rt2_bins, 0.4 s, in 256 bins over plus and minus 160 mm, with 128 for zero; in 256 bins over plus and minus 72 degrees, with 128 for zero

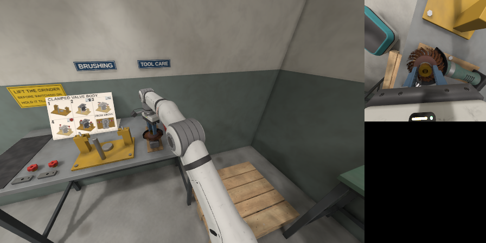R 591 427 929, -1 0 -100, 62 79 -1, 40. Base. Camera 13 163 1367, 85 12 -52, 14 -99 0

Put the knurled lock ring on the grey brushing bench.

0 128 128 128 128 127 37 163 128 128 128
